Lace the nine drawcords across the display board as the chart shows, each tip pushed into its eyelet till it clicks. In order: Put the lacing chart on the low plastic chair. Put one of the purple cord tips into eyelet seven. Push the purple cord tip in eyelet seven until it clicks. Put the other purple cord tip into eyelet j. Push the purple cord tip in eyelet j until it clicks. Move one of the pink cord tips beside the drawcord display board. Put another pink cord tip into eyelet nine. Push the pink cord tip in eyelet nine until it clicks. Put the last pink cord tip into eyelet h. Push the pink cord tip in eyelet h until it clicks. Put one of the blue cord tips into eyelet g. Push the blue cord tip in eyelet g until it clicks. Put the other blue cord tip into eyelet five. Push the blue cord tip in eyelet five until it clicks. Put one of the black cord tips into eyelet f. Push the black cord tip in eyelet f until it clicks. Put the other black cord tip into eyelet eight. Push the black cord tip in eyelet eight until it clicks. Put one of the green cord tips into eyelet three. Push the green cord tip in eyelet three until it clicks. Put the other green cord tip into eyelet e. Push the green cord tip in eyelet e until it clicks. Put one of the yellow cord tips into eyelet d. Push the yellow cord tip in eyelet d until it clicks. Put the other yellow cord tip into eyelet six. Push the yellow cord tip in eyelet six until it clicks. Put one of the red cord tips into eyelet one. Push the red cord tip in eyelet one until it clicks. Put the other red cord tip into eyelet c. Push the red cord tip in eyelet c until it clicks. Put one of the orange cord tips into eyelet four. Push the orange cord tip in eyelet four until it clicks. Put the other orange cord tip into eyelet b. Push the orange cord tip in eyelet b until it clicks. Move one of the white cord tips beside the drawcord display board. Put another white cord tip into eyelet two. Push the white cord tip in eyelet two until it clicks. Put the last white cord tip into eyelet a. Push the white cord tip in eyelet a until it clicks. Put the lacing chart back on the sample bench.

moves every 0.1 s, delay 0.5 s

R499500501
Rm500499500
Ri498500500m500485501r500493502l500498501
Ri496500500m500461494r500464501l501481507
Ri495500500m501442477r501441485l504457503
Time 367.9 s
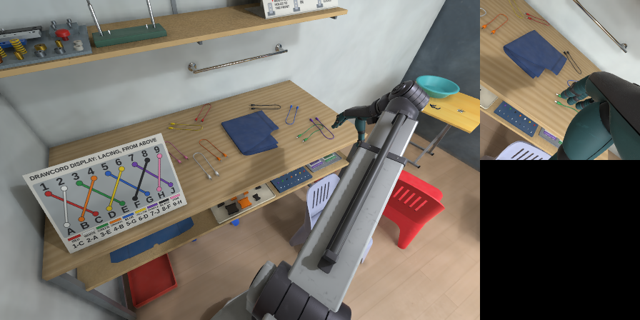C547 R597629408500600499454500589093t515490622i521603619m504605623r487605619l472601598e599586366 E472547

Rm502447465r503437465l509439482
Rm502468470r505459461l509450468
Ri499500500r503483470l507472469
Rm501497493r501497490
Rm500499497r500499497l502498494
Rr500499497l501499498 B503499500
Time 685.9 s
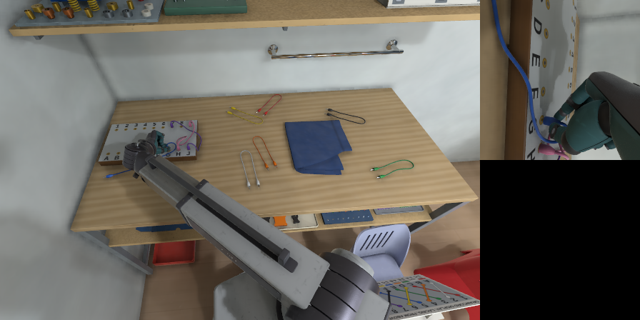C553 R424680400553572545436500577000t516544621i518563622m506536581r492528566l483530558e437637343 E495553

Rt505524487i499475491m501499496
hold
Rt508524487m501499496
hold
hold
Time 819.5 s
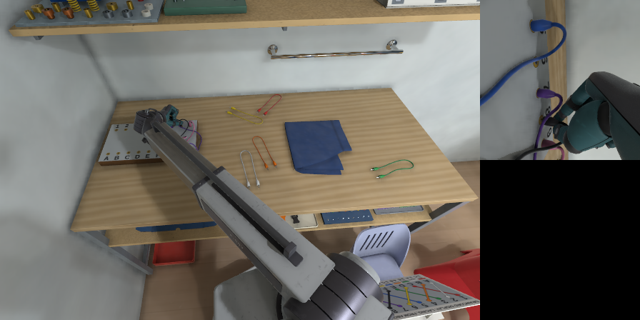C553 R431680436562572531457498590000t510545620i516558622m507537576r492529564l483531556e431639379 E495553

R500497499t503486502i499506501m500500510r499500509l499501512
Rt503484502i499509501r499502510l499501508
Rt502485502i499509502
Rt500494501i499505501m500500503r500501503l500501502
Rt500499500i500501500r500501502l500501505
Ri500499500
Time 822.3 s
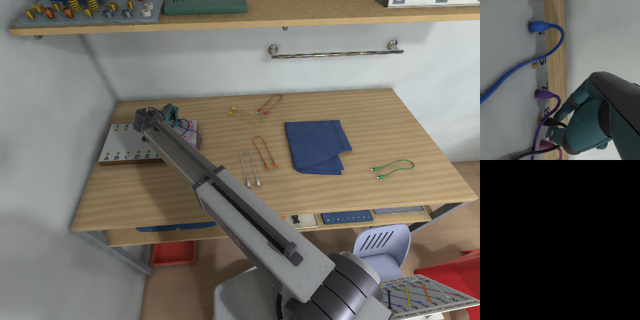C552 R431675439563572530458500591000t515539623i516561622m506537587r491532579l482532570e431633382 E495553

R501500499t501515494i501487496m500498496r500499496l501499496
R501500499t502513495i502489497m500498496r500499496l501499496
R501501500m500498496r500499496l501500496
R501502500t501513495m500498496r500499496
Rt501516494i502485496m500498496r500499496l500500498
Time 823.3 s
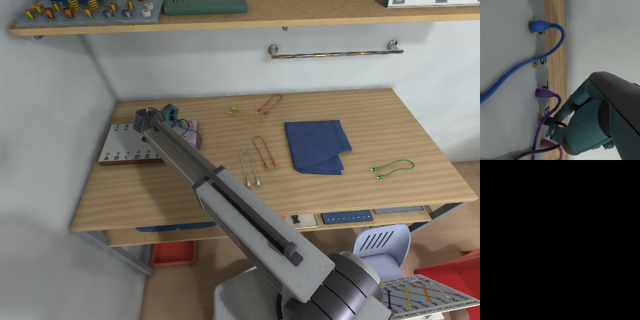C552 R432675439563572530458499591000t515541622i516559622m506535582r491529569l484530559e431633382 E495553

R501507499m500499496r500500497
R502507500t505526486i505474489m500499496
R502508500
R502509500m500499496
R502509500
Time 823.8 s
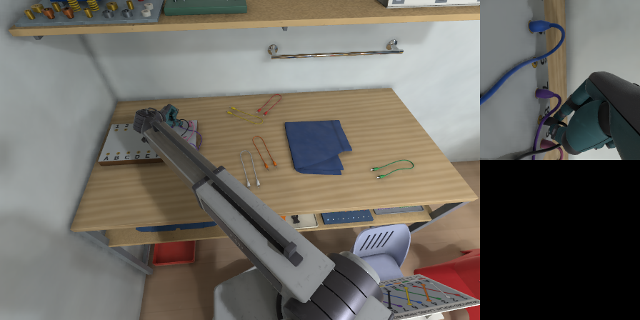C553 R431680436563572530457499590000t513543621i516559622m506536580r492528565l483531557e431638378 E495553

hold
Rt507525487m501499496
hold
hold
R503508500
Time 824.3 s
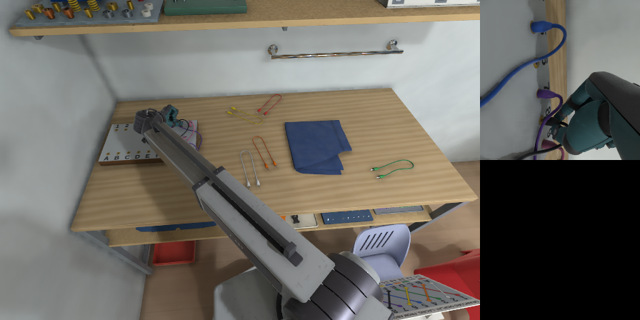C553 R431680436562572531457498590000t512544621i516560622m506536577r492528565l483531556e431638379 E495553

R503507501m500498498
R502507500
R501507499
R502507498
R503507498m500499497
R504507499
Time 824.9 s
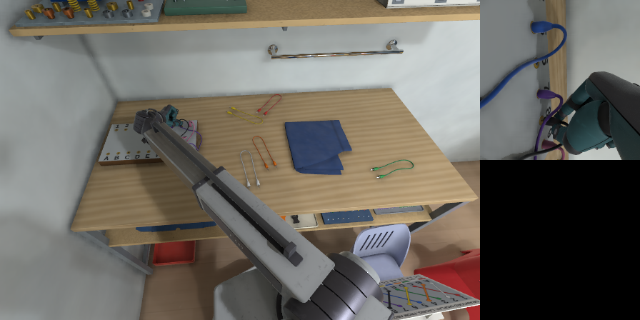C553 R431680436562572531457498590000t512544621i516560622m507536574r492528565l483531556e431638379 E495553

R504507500
R504507501
hold
R502507500
R501508500
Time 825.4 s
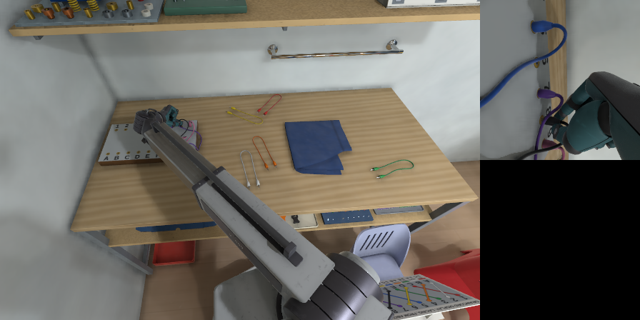C553 R431680435562572531457498590000t512545621i516561622m507535573r492528565l483531556e431638378 E495553

R501508499
R501507499
hold
hold
R502503500t506521489i505475490m500499499r500501499l500500502
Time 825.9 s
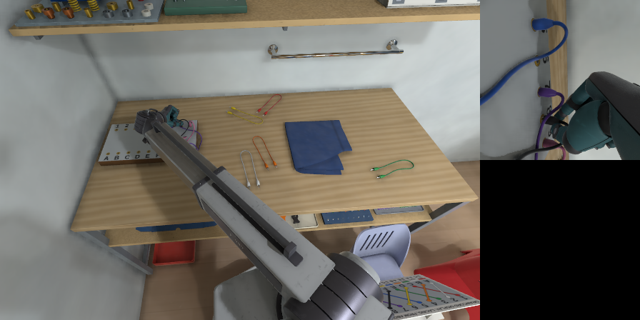C553 R431681436562572531457499590000t512545621i516560622m507534572r492528565l483531556e431639378 E495553

R502501500t504508496i502486496m500499505r500501504l500501504
R501500499t502492500i500499500m500501511r500501506l500501511
R501500499t502487501i500504501m500501509r499502511l500500509
R499496498t502487501i500504501m500501506
R498490498i500504500m500502507r500502506
R501482498t500497500l500501502
R507476498499500501500i499500500l500501505
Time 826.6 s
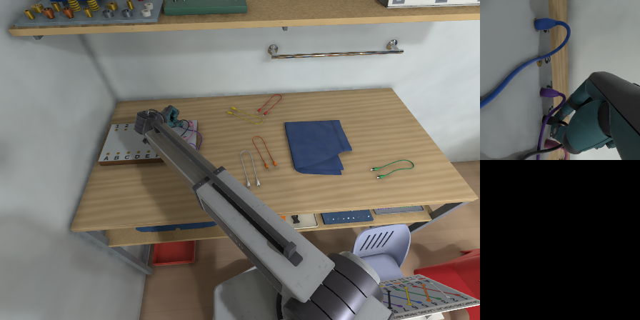C552 R432677439563572530458499591000t513543621i516560622m507534573r492529567l483532559e432634382 E495553

R523478499498501503500i500499500
R540484500497501505500
R549490502497502505500
R552495503497502505500
R553498501497501505500
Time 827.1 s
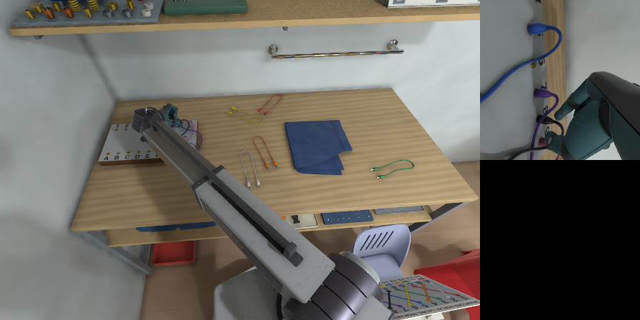C552 R432671438563572529458500591005t515530622i516565623m507536586r492531578l483532567e433628381 E495553

R553499499497501505500
R553499497498502505500
R553498496498502505500
R552498495497502504500
R552499494497502504500
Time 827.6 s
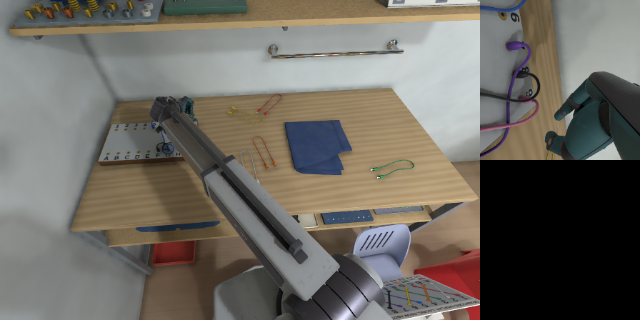C552 R455665438556579524460501592004t515531622i516564623m507536586r492532579l482532570e458621381 E495553

R552500493498501504500
R553499493498501504500
R553499493498502504500
R553499493497502504500
R552499492497501504500
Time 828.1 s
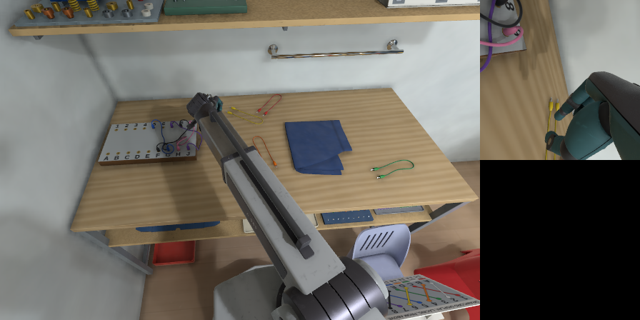C552 R483664435549585519462502593004t515531622i516564623m507536586r492532579l482532571e486618379 E495553

R552499492498501504500
R553499492498502504500
R552499491498502504500
R552499491498502504500
R552499491498502504500
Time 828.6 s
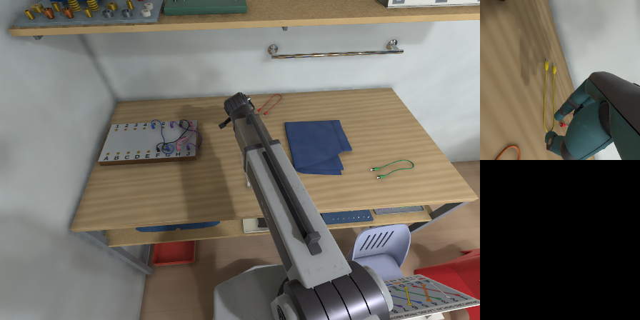C552 R511664431542590514464503593004t515531622i516564623m507536586r492532579l482532571e513616375 E495553

R552499491497501504500
R552500490497501504500
R552500490498502504500
R551499489498502504500
R551499489498502504500
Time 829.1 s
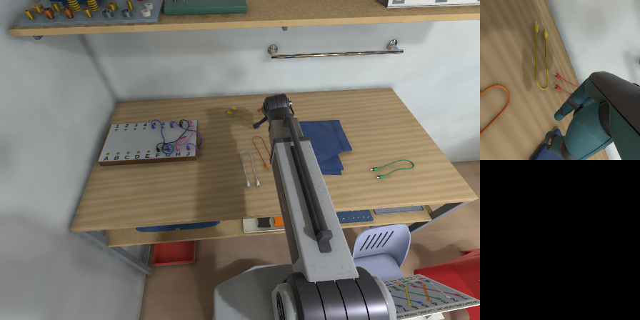C552 R540664425535593510467503594004t515531622i516564623m507536586r492532579l482532571e538614370 E495553

R551499489498502504500
R551500487498502504500
R551500487498501504500
R551499486497501504500
R547499486497502504500
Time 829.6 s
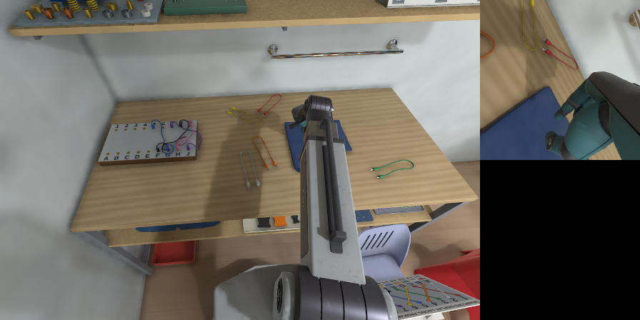C552 R567663419527596505469504595004t515531622i516564623m507536586r492532579l482532571e564613367 E495553

R528500491
R509500498
hold
R499500501
hold
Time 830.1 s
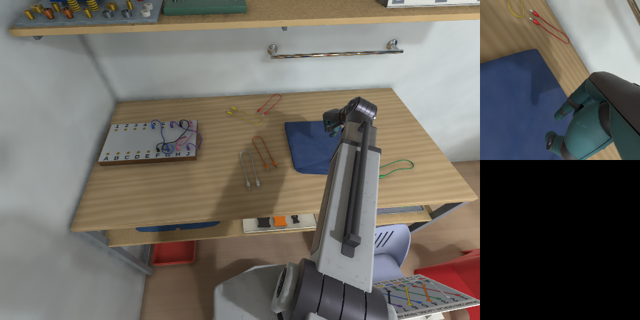C552 R597663411517599500471505596004t515531622i516564623m507536586r492532579l482532571e589612363 E495553

hold
R499500501
hold
R499501501
hold
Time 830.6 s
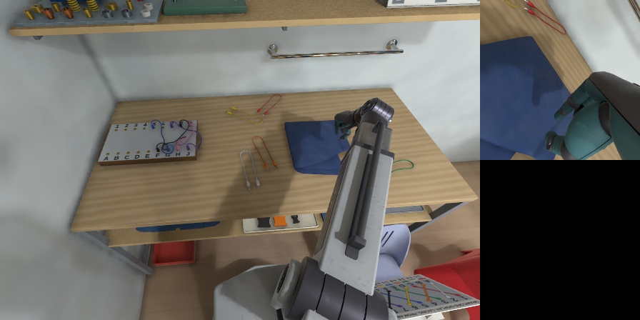C552 R600663410517599500472505596004t515531622i516564623m507536586r492532579l482532571e591611362 E495553

hold
R500500501
R511500497500500501500
R531499489499501503500
R545499482498501505500
R548500478498501505500
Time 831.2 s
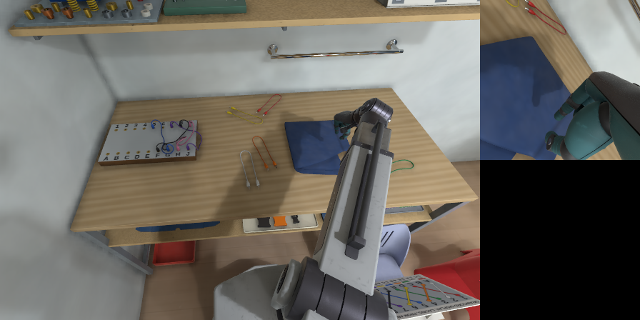C552 R599663410517599500472505596004t515531622i516564623m507536586r492532579l482532571e591612362 E495553

R546501475498502505500
R544501473498502504500
R542505474498502504500
R540510475497502504500
R532516480498501503500
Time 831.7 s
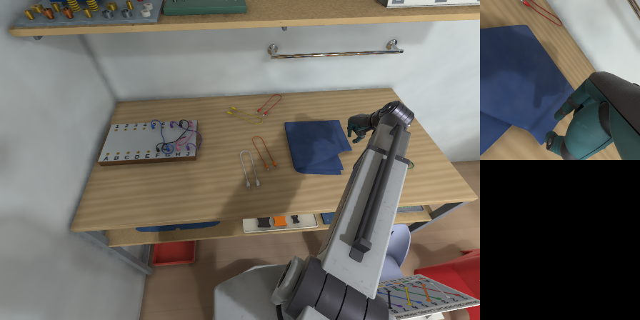C552 R616663403511599498472505596004t515531622i516564623m507536586r492532579l482532571e607611358 E495553

R521521487499500502500
R510522493
R503517497499501500500
R500511500
hold
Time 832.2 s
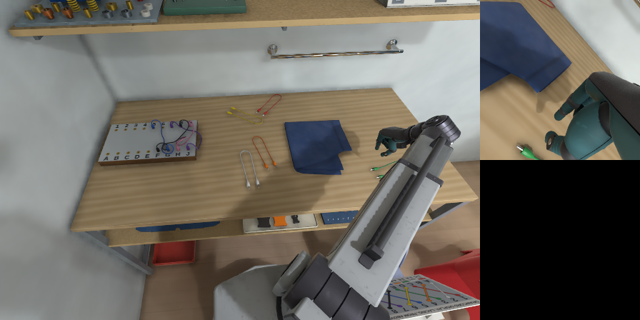C553 R637671386502600495475506597004t515531622i516564623m507536586r492532579l482532571e629619345 E495553

hold
hold
R498509500
R497519499
R497523498499499499500
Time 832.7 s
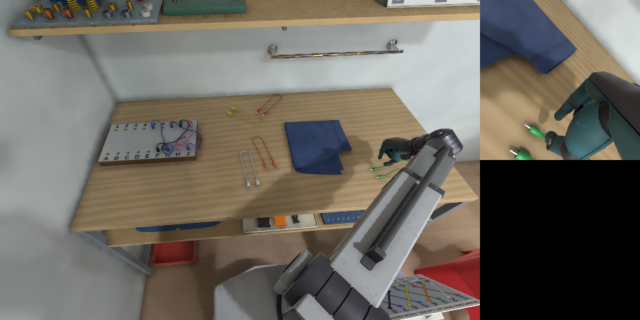C553 R640679384501600494475506597004t515531622i516564623m507536586r492532579l482532571e631625344 E495553

R498522498
R499517499
R500510500
hold
R499501501
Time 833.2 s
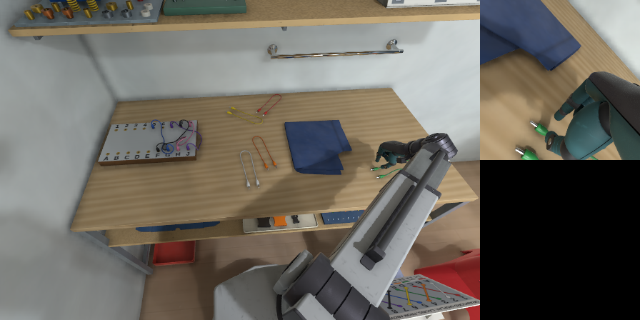C553 R639686383502600493475507596004t515531622i516564623m507536586r492532579l482532571e631631344 E495553

hold
hold
hold
hold
R500501501
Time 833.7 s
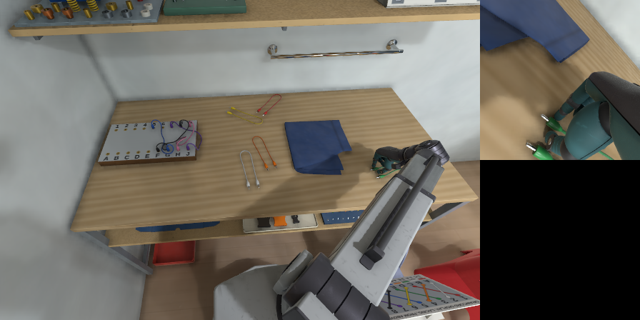C553 R639691383502600493474507596004t515531622i516564623m507536586r492532579l482532571e630635343 E495553

hold
R500502501i499500500
hold
Ri500498500
Rt500504500i501495499
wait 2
Rt500504500i500502500
hold
Ri500504501
Rt500498500i499504501
Rt500501500i499508501
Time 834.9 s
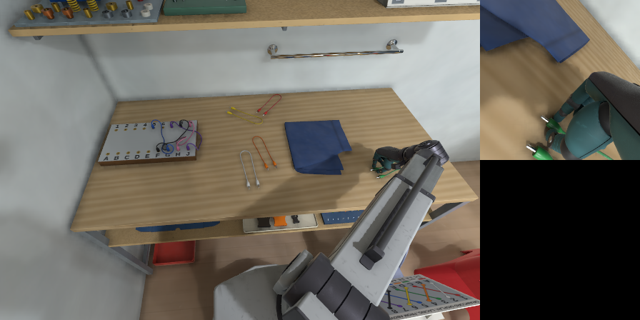C553 R639691383502600493474507596000t515534622i516560622m507536586r492532579l482532571e631635344 E495553

Rt500505498i499503500m500500498r500499497l500500499
Rt501511497i500497499m500498496r500499496l501499496
Rm500498496
Rm500498496r500499496l502499496
Rt500506499m500498496r500499496l501499496
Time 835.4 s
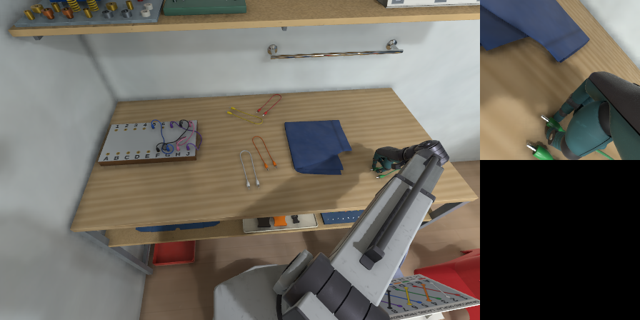C553 R639691383502600493474507596000t515535622i516562622m507536586r492532579l482532571e630635344 E495553

Rm500498496r500499496l501499496
Rm500499496r500499496l501500497
Rm500499496r500499496l501500497
hold
R500501501m500499496r500499496l500500498
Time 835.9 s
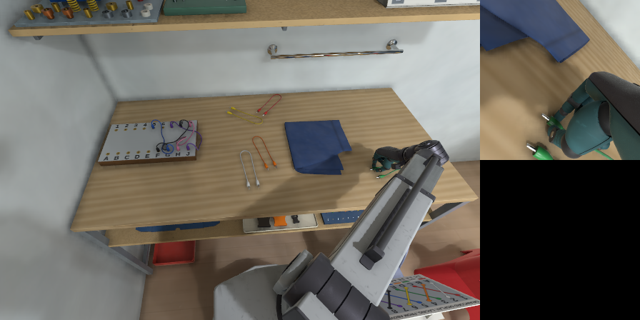C553 R639691383502600493474507596000t515539621i516562622m507534582r492530574l483531565e631635344 E495553

Rm500499496r500499496
hold
Rm500499496l500501499
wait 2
R500500501m500500499r499501498
hold
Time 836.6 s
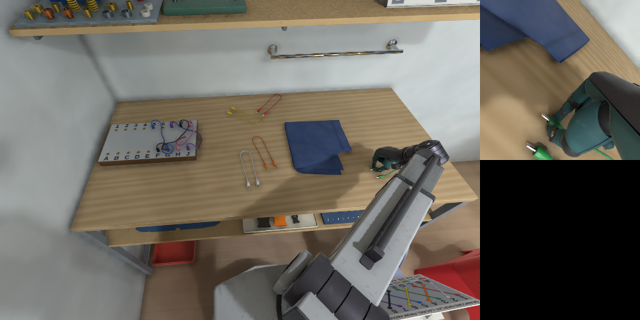C553 R639691383502600493474507596000t515539622i516562622m507533575r492528567l483530559e630635344 E495553

R499499501
R499498501
R500497501
R500496500
R500491500
R499484501500501501500
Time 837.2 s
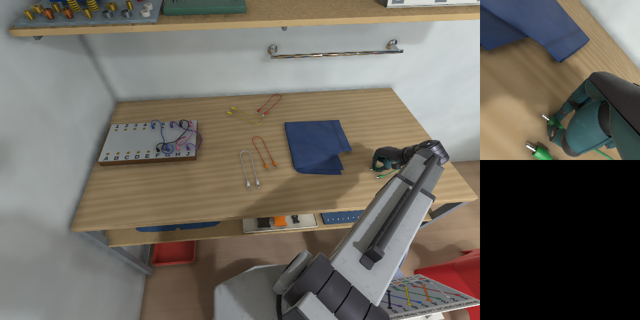C553 R639691383502600493474507596000t515540622i516563622m507533573r492529566l483531558e630635344 E495553

R500476500500502503500
R500468498501503505500
R501459496501505508500
R501452495501507511500
R501450494502508514500
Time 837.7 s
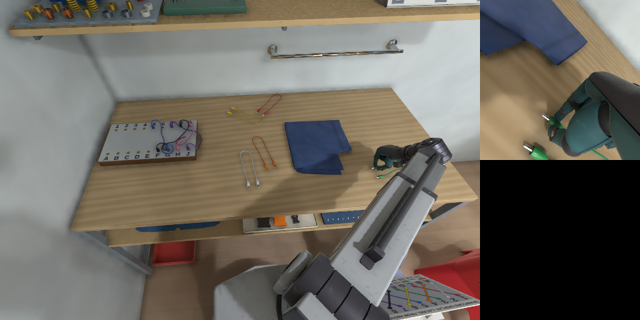C552 R639682385502600493475507597000t515540622i516563622m507533573r492529566l483531558e630627346 E495553

R501450493503509515500
R502450492503509515500
R502450492504509515500
R501449493505508515500
R501449493505507515500
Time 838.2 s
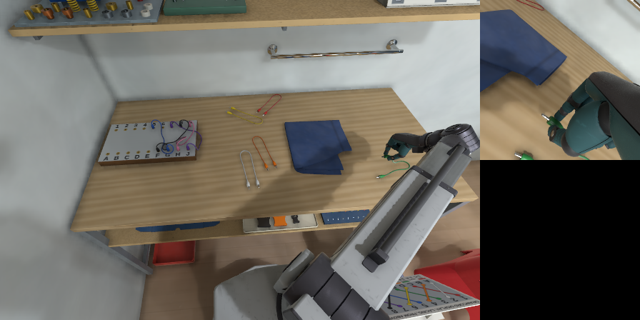C553 R639663380484599496485501599000t515540622i516563622m507533573r492529566l483531558e635614339 E495553

R501450493505507515500
R500450494505507514500
R501449495505506513500
R501449496506506512500
R500449497506505510500
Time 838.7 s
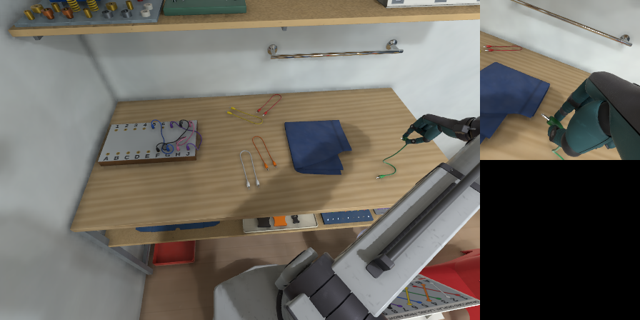C553 R639635376459591508502491600000t515540622i516563622m507533573r492529566l483531558e642597330 E495553

R498450499505504509500
R495452503504504508500
R491456505504503507500
R486465508504502506500
R482474511503502504500
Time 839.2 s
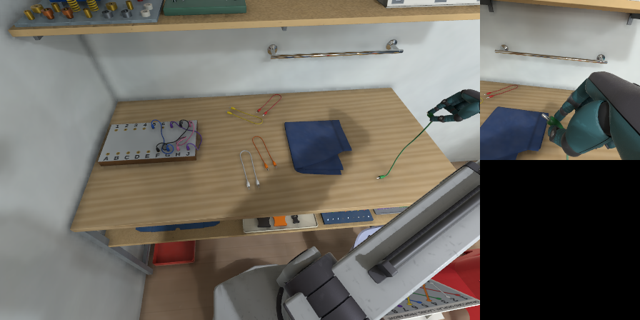C553 R639606373442578523516484597000t515540622i516563622m507533573r492529566l483531558e646580322 E495553

R478483514502501503500
R475490515
R471496516
R466498517
R461499518t501506497r500500498l501500501
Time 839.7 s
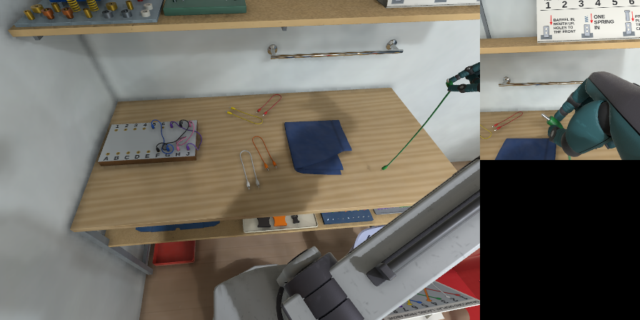C553 R633584376435570531524480595000t515540622i516563622m507533573r492529566l483531558e642567322 E495553

R457500519
R454500518
R452500517
R451500516
R450500514
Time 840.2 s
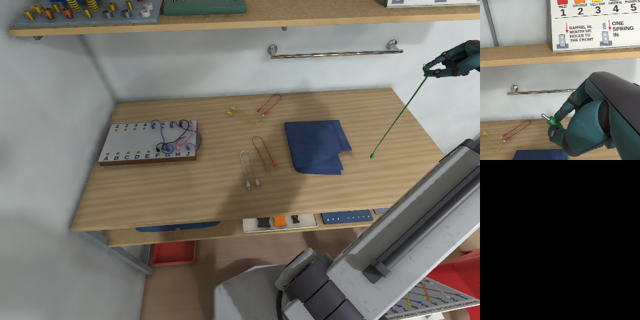C553 R616581384434569531524479595000t515540622i516563622m507533573r492529566l483531558e627566328 E495553

R450500511
R450500509
R449500507500500501500
R448501506
R450500508
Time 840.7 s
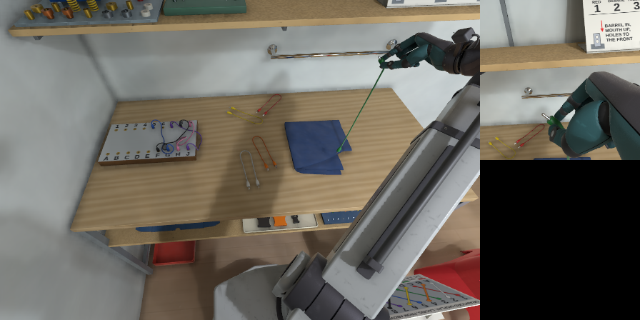C553 R589581393435569531524479595000t515540621i516563622m507533573r492529566l483531558e604567333 E495553

R451500511
R452500514
R452500516
R452500516
R454500514
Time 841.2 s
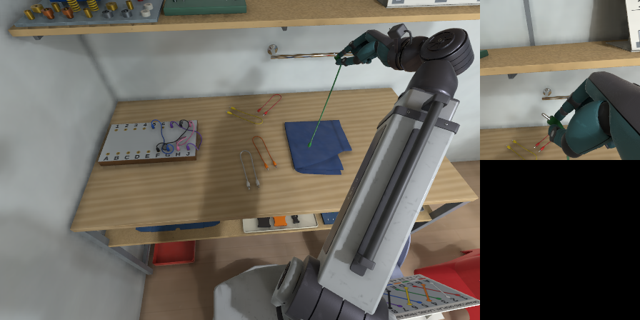C553 R561581396434569532524479595000t515540621i516563622m507533573r492529566l483531558e580568335 E495553

R471500509
hold
hold
hold
hold
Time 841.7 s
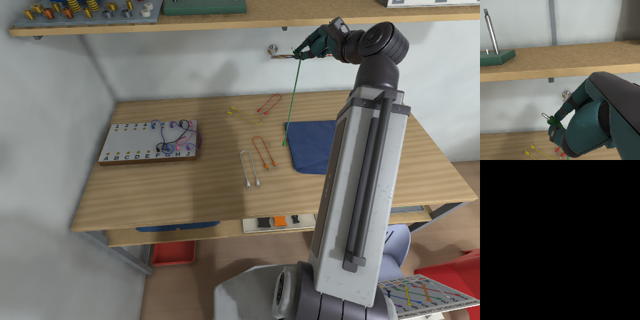C552 R535577406435569532524479595000t515540621i516563622m507533573r492529566l483531558e559563343 E495553

hold
R501501502
hold
R501500502
hold
